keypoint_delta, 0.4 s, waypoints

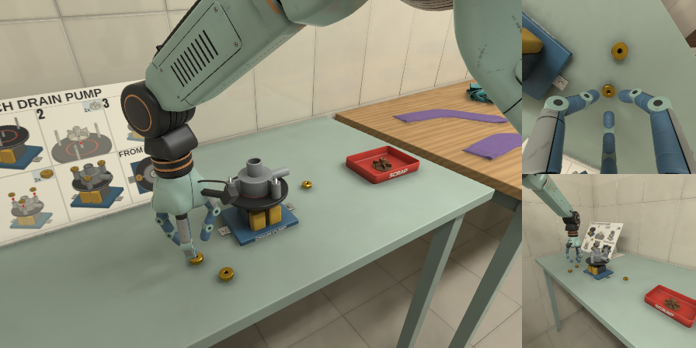R -143 368 396, 1 100 0, -76 1 -65, 33, tips 0 -25 147, 21 13 146, -21 12 146. Camera 422, -2 51 86, 100 5 0

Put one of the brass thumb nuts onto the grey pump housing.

R502525501503500502496500497t500500500i500500500m500500500
